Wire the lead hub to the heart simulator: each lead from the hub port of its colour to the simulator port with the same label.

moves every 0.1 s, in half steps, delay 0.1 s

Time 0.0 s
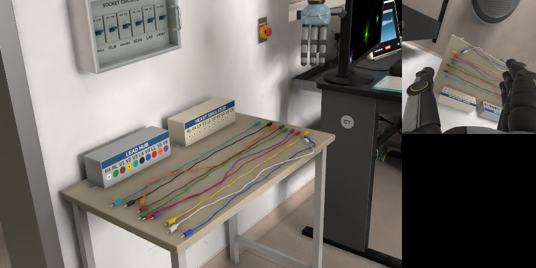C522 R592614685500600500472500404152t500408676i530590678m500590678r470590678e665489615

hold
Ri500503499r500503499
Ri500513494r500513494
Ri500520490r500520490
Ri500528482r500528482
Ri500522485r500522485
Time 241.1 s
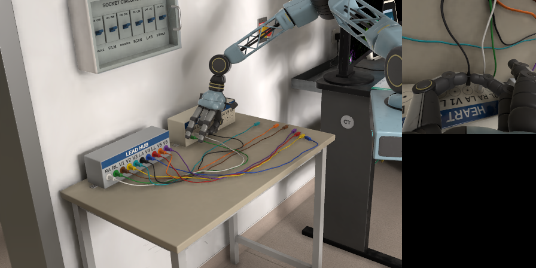C522 R492694706478596482446473421004t500484658i530593676m500512660r470594676e607569706

R491498508
R491500508
R490500507
R488500508t500508496i500501500m500487493r500501500
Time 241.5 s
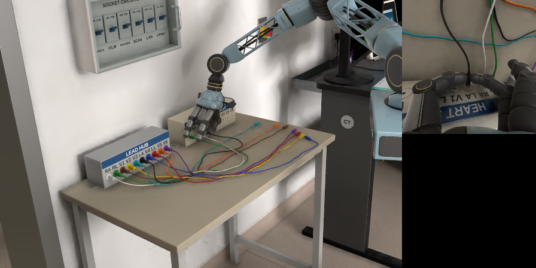C522 R491694707478596482446473421004t500484658i530593676m500512660r470594676e606570706

R488500508t500510495m500484491
R490500507t500511494m500482489
R490500507t500512493m500480488
Rt500514492m500478486
hold
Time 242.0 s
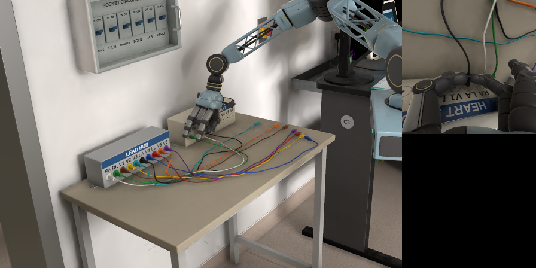C522 R491694708477596482447473420004t500485658i530595676m500512660r470595676e605571706

hold
R492500506t500508495m500486492
R493500504t500501499m500497499
R497500502t500499500m500500501
R499500498m500501500
R501500497t500499500
R502502496t500499500m500501499
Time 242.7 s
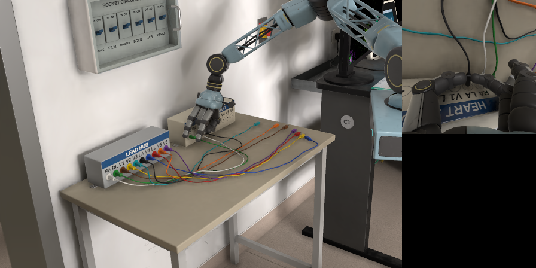C522 R490694708477596482447473420007t500483658i530595676m500513661r470594677e606570706

R503502491t500496500m500504499
R506504484500502500500t500498500m500501500
R508504483502498503500t500498500m500501500
R511502488504496507500t500501500i500530481m500499500r500530480
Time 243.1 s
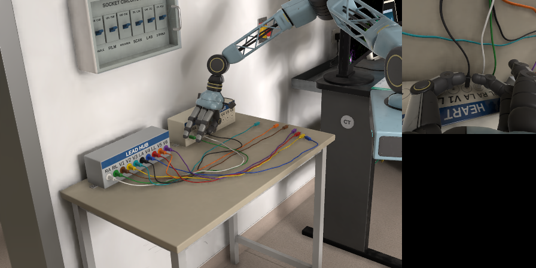C522 R491695705477596483446473420012t500480658i530595676m500516660r470594677e606569705

R510500493m500495500
R505500497
R499500498m500495500
Rm500495500
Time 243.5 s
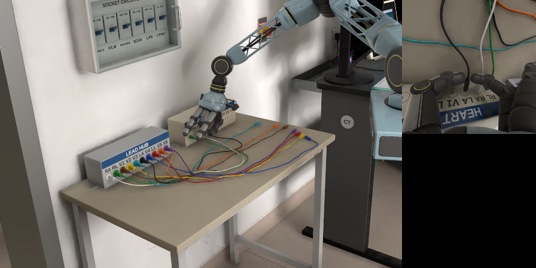C522 R493695704475595484448473419007t500481658i530623658m500512660r470623658e608568705

R498496504i500501499m500498500
R495494503t500503499i500499500m500497498r500499501
R490496507t500502500i500500499m500499500r500501500
R488498511t500505500m500498500
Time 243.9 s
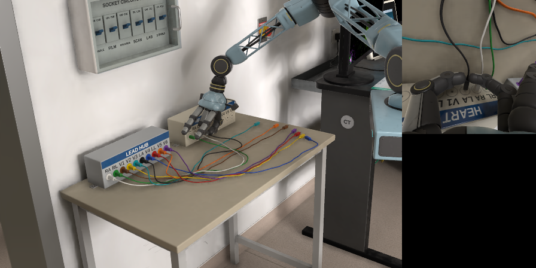C522 R492694705475595484448473419004t500482658i530623658m500509660r470624657e608568705

R486500514t500502499i500503497m500497499r500499501
R481498518t500505497i500501499m500492495r500494505
R479496519t500507495i500497502m500487492r500493506
R481494518i500494505r500492506
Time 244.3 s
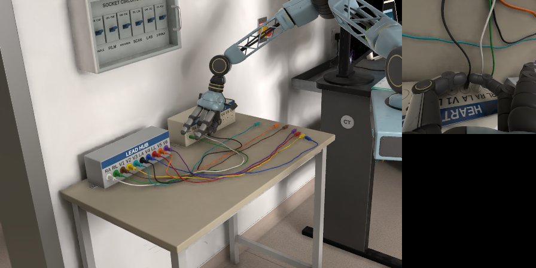C522 R491694705476596483448472419003t500483658i530619662m500510660r470623659e606569705

R487496513t500508495i500494505m500486492r500492506
R494498506i500496503r500492506e507502503
R498498504501500502500i500497502r500492505
R498498501i500497502r500492505
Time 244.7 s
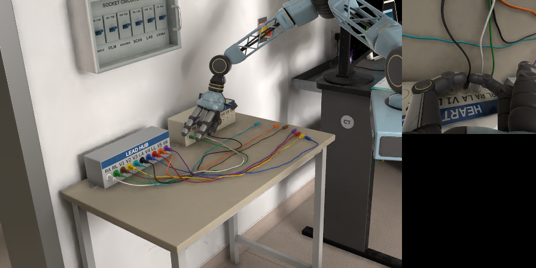C522 R491694705475595484448473419003t500483658i530611668m500510660r470614666e607568705

R498498501r500492505
Ri500498501r500492505
Rr500492505
Ri500498501m500487493r500493504
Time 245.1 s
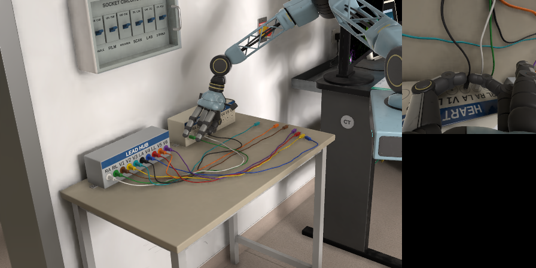C522 R492694705475595484448473419002t500483658i530608670m500509660r470604672e608568706

Ri500496502
R497498502
R492496506i500496502
R485494510i500496502r500499500
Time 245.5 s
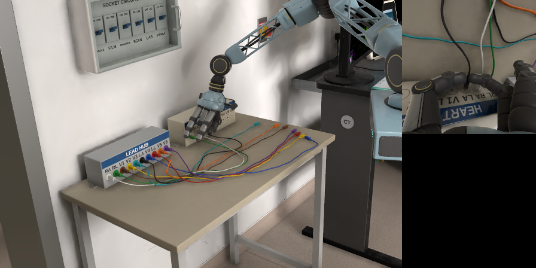C522 R492694705475595484448472419002t500483658i530603673m500509660r470598675e608569706

R480494516
R480496516i500496502r500499500
R481498515t500508495i500496502r500498501
R481500515
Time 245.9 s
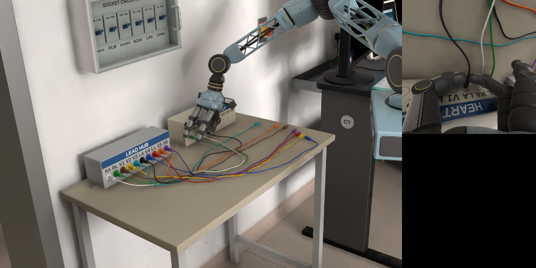C522 R491693706476596483448472419002t500483658i530600674m500509660r470596676e607570706

R483506514
R488506511
R495502503
R501500497
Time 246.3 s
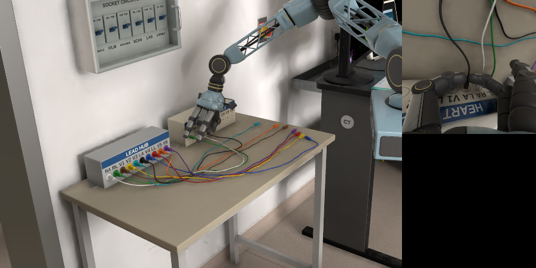C522 R491694706475595484448473419002t500483658i530597676m500509659r470595677e607570706

R503500493
hold
hold
hold
R504500495t500504498m500494497
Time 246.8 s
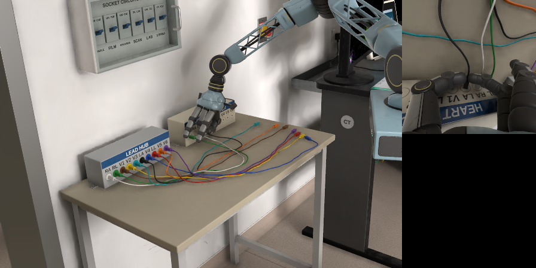C522 R491694706475595484448473419002t500483658i530597676m500508660r470595677e607568705

R506498494t500501500m500499500
R508492494t500499500m500501500
R511484495
R518472498500502500500t500497500i500506497m500505500r500507497
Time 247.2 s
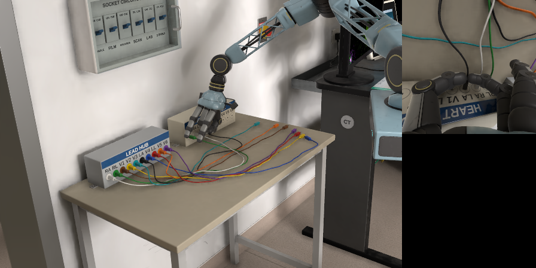C522 R492692705475595484448473419002t500483658i530597676m500508659r470595677e608567705

R527466497500506500500t500494500i500516491m500509500r500517491
R544466501501520497500t500495500i500516490m500509501r500522486e534448489
R563470508498536494500t500498500i500514490m500507501r500519487
R578476515499550491500t500501500i500510492
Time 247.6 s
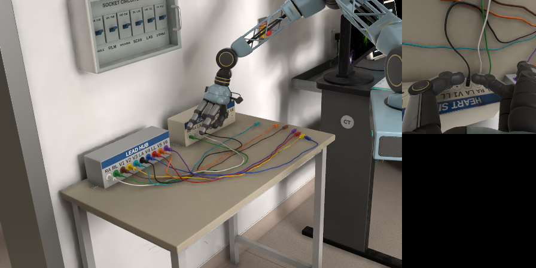C522 R499687705474596486441473424014t500478658i530611668m500516660r470612667e613560704

R585482522499558491500i500511491r500509493
R589488525498560489500i500509493r500506495
R590494526498560489500
R591498528498560489500e510434462
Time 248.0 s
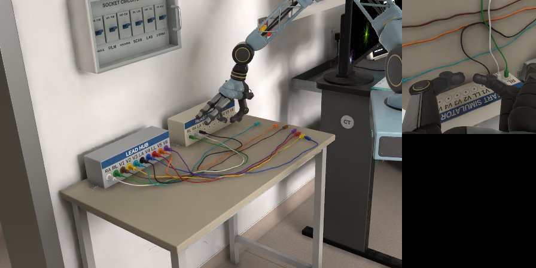C522 R516683710477597495414477454015t500480658i530624658m500518660r470624658e618543697

R589498529498562489500e505440461
R589500532498562489500e500446461
R588502530499560488500e493452461
R588504530499560488500
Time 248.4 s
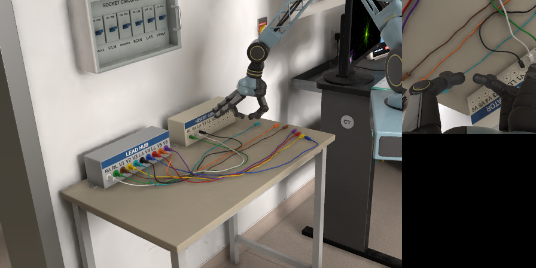C522 R534683716482598503402483495015t500480658i530625657m500518660r470624657e620531689

R589502532501560490500
R589504532498562489500
R588504530498560489500
R585504530498558489500
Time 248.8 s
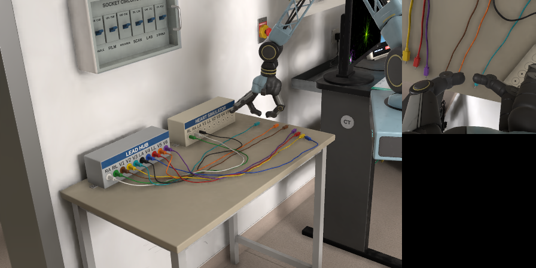C522 R552684722491599508408489537015t500480658i530625657m500518660r470624657e618523683

R579504528501554490500
R569504523500542493500
R558504521501528494500
R544502516499514496500
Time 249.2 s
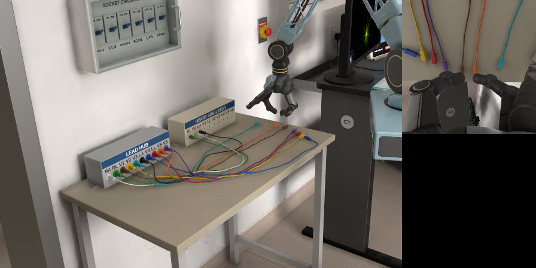C522 R569685728500600509426494567015t500480658i530625657m500518660r470624657e618520680

R530500509
R515500504
R507500503500500500500
hold
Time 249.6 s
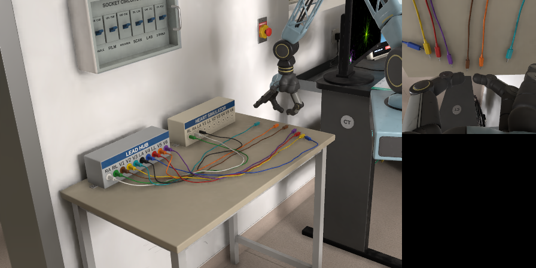C522 R574685729501600508428495569015t500480658i530625657m500518660r470624657e619520680

hold
hold
R487516485503498501500t500498500m500502500e487506502
R474532472504496502500e468512502
R468546464502496503500e451518502
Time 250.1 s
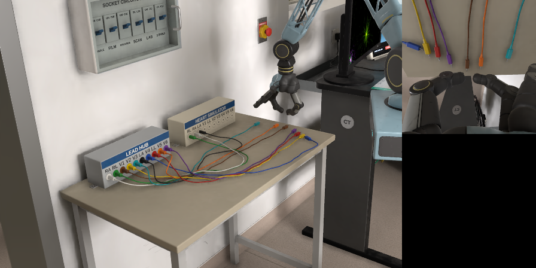C522 R572687728501600509427494568016t500479658i530625657m500519660r470624657e617521680

R473548470502496503500e445520501
R481550479e450524505
R488546486503498501500e460526508
R494536494e471522507
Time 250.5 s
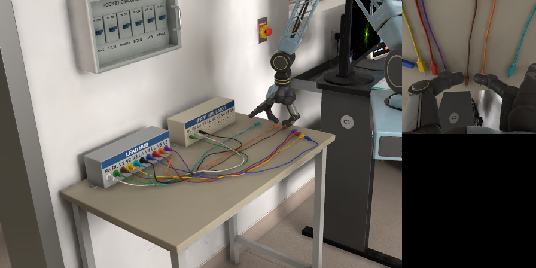C522 R567697723499599511426492566019t500478658i530625657m500520660r470624657e607526681

R499526498e483518507
R506514506e497510507
R513506513e511504509
R522502522e521504513
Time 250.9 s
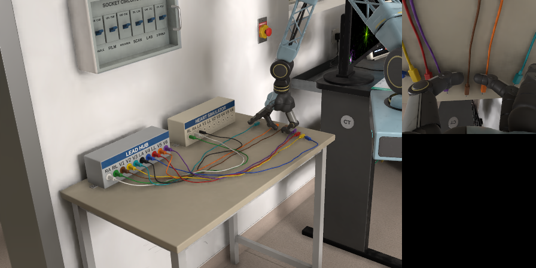C522 R567701722499599511426492566018t500478658i530625657m500520660r470624657e605528682

R524502525e523506513
R522502522e522504512
R516502516t500499501e516504509
R510504508e509504506
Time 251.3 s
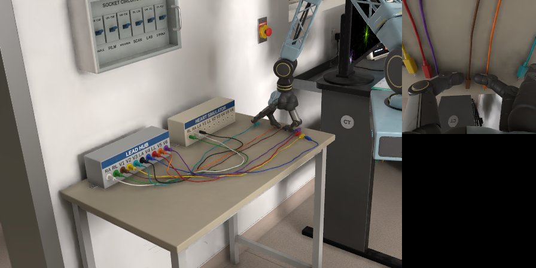C522 R571701727499599511426491566018t500478657i530625657m500520660r470624657e609529685

R505504504e502502503
Re498502501
Rt500500501m500498500
Rt500504501m500495500
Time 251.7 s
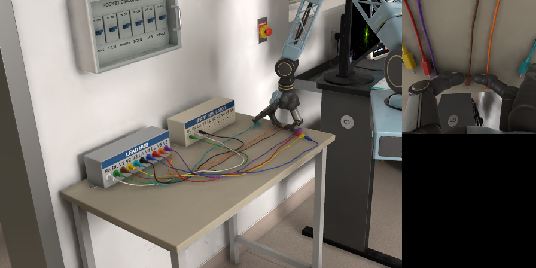C522 R572702728499599511426491566018t500479657i530625657m500520660r470624657e611529686

hold
Rm500495500
R500502500t500503501m500495500
Rt500503501m500495500
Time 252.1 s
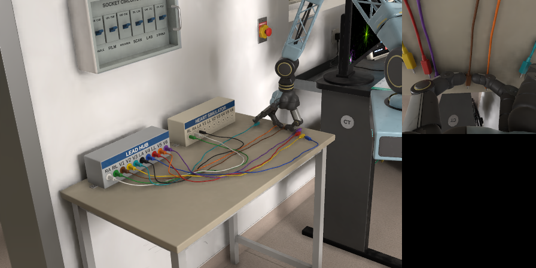C522 R572702728499599511426492566010t500482657i530625657m500515660r470624657e611529685

Rt500499500m500498498
Rt500501498i500497502m500495496r500497502
Rt500503497i500493506m500491494r500493506
Ri500493506r500492507
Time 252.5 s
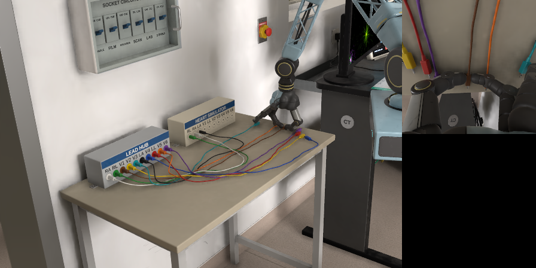C522 R572702728499599511426491566007t500483656i530622659m500513659r470621660e611529685

Rt500505498i500492506r500492506
Ri500492506m500492497r500492506
Rr500492506
Ri500492506r500492505
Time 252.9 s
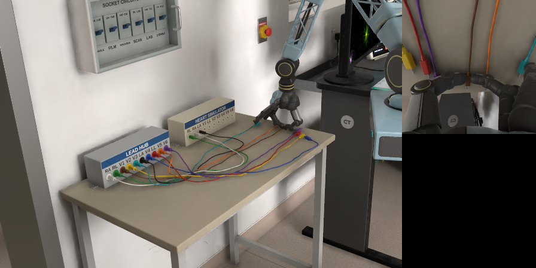C522 R572702728498599512426491566006t500483657i530619661m500512659r470613667e611529685

Rt500505498r500492505
Rr500496502
Ri500492506r500495503
hold
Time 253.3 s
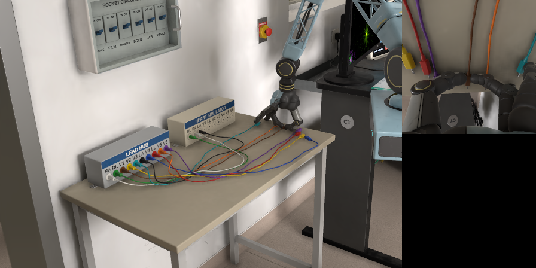C522 R572701728498599512426490566006t500483657i530619662m500512660r470605672e611529685

Rr500495503
hold
hold
hold
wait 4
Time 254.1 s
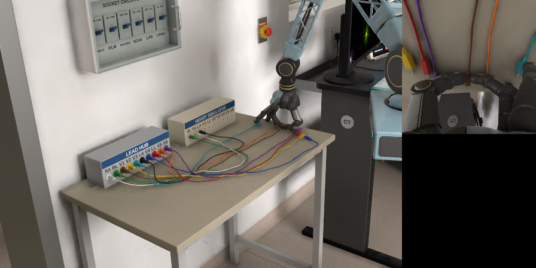C522 R572701728497599512426490566006t500483657i530618663m500512660r470600674e611529685

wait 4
R501496497t500509496i500492506m500486493r500501499
R499486498t500513493m500480488
R496470498499498498500r500500499
R489458495499492498500t500513492i500492505m500479487r500498501
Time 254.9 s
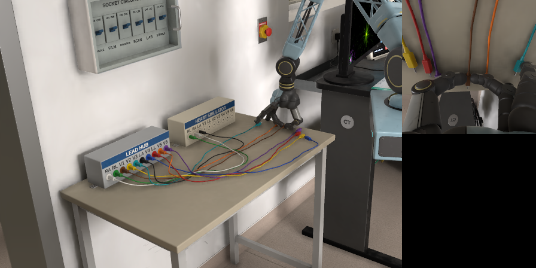C522 R572700728498599512426490566004t500484657i530613667m500512660r470601674e611528685

R471450486498476501500i500492505r500496502
R448450477499458506500i500492505r500495502
R429458470500444507500t500513493i500492504
R417468467500436507500
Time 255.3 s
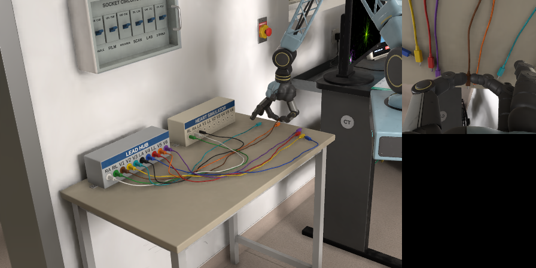C522 R565690725493599511414489550004t500484657i530604672m500512660r470596676e617523682

R408482463498434508500
R409490465498434508500i500495502
R408496468499434510500
R407500466499434510500e524558549
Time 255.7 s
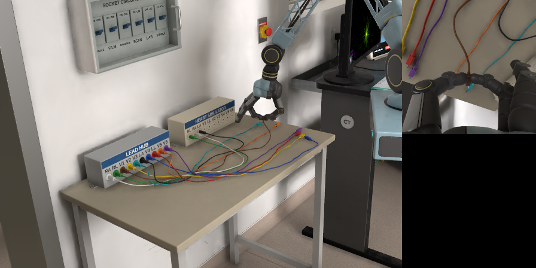C522 R544687717484599504401484501004t500484657i530596675m500512660r470595676e623528688

R407504469499436510500
R408508471498436511500
R404510473499434510500
R405514477500434510500
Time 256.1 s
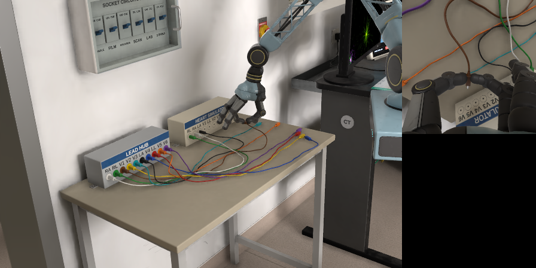C522 R528688711478598496410478462004t500484657i530595676m500512660r470595676e625538695

R404516483499436510500
R408520489499438510500
R417520498500448507500e470598535
R430520506499460506500
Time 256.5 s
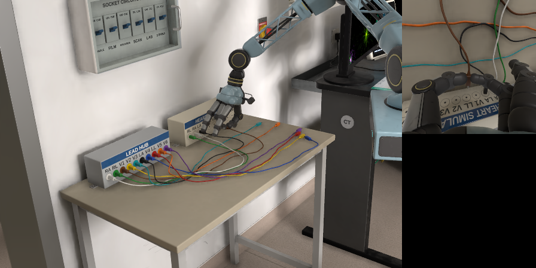C522 R509691708477596485437474427004t500484657i530595676m500512660r470595676e621557705

R448518513501478504500
R467516515
R481508511
R490502507
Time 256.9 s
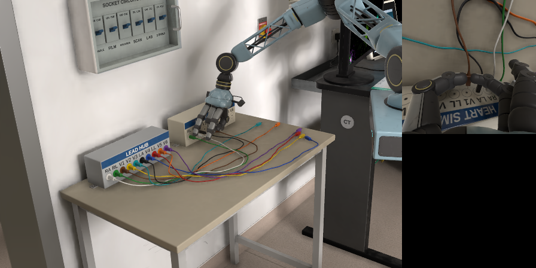C522 R499694710478596482448472419004t500484657i530595676m500512660r470595676e615570708

R496498505
R499498503
hold
hold
hold
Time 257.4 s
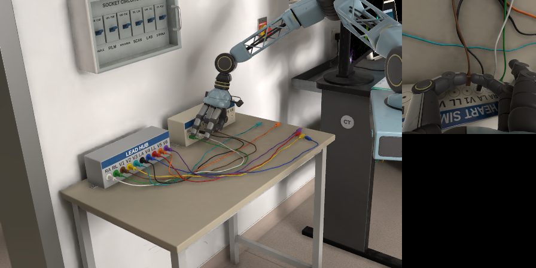C522 R498694711477596482448472419004t500484657i530595676m500512660r470595676e614571708

hold
R495500503
R492498506499502498500
R490498507
R492500506
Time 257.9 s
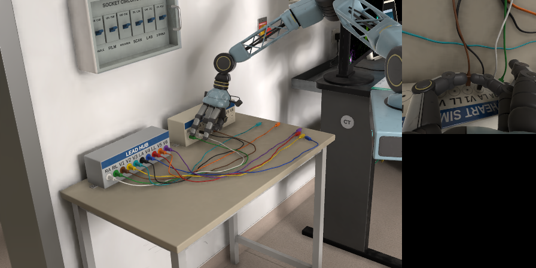C522 R497694712478596482447472420004t500484657i530595676m500512660r470595676e613571708

R491500508
R490500507
R490500507
R488500508
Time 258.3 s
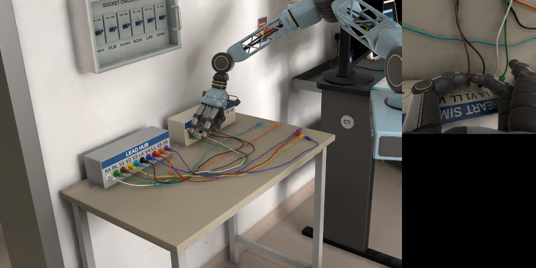C522 R496694713478596482447472420004t500484657i530595676m500512660r470595676e611573708

R488500508
hold
hold
Rt500511494m500483491
R493500504t500504498m500493497
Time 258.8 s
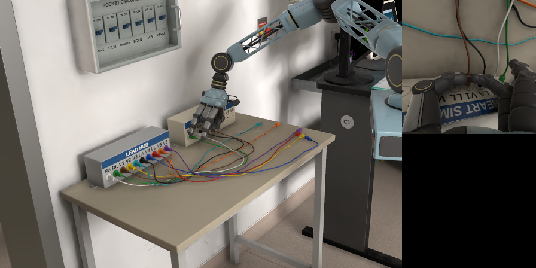C522 R495694714477596482448472419004t500484657i530595676m500512660r470595676e611573708

R497500502t500499500m500499500
R500500500m500501500
R499500498t500499500
R501500497t500499500
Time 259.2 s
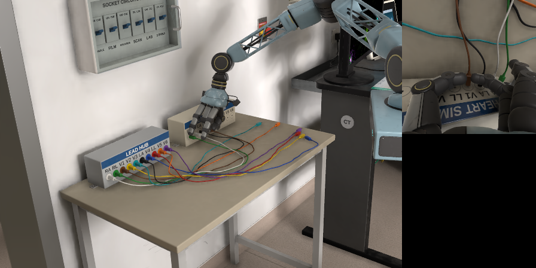C522 R495694713477596482447473420008t500483657i530595676m500514660r470595676e611573708

R503502491t500497499m500502499
R506502484t500498499m500501499
R509502482502498503500
R510500486504496507500t500502501i500529481m500498500r500530481
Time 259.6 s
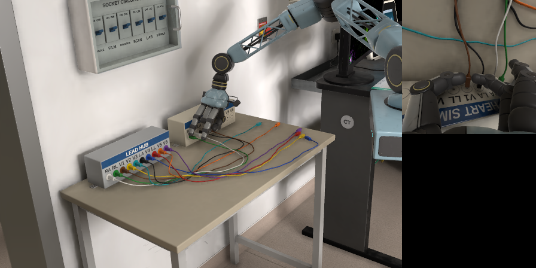C522 R496695711477596482447472420011t500481656i530595676m500515660r470595676e612571708

R510500493t500505502m500496501
Ri500525483
Rt500505501m500495500
R498498501t500499500m500495500
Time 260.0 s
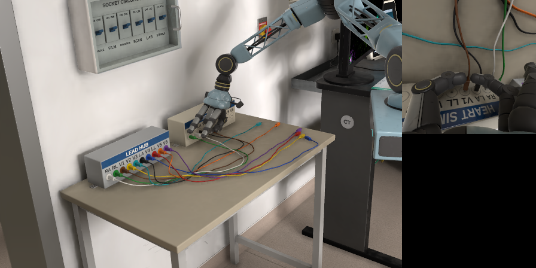C522 R497695710475595483449473418005t500484658i530622659m500512660r470622659e614570708

R497496502t500500499m500498499
R495496503t500503498i500496504m500494497r500498502
R491496508t500506497i500493506m500492495r500493506
R485498513t500507497i500493506m500492495r500491507
